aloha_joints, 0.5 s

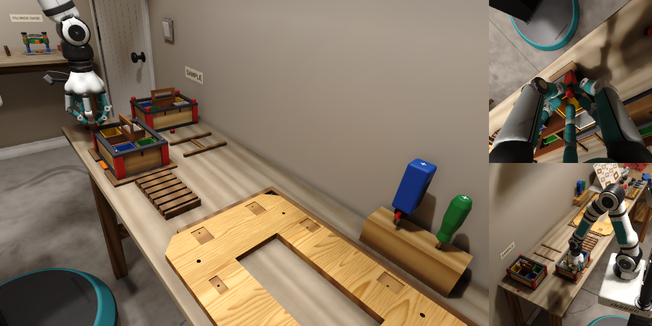R joints 11 16 143 0 21 -1, 373 -58 119, 0 0 -100, 98 -18 0, 30, tips 0 -23 146, 22 -7 146, 13 19 146, -13 18 146, -22 -7 146. Torso joints 798. Base. Camera 19 -942 484, 68 53 -51, 64 -77 7
[0.185, 0.279, 2.492, 0.003, 0.369, -0.012, 0.19, 0.000, -0.023, 0.146, 0.022, -0.007, 0.146, 0.013, 0.019, 0.146, -0.013, 0.018, 0.146, -0.022, -0.007, 0.146, 0.798, 0.000, 0.000, 0.000]

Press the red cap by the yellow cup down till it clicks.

[0.184, 0.278, 2.490, 0.003, 0.372, -0.011, 0.10, 0.000, -0.016, 0.146, 0.014, -0.004, 0.147, 0.009, 0.013, 0.146, -0.009, 0.012, 0.147, -0.016, -0.005, 0.146, 0.798, 0.000, 0.000, 0.000]
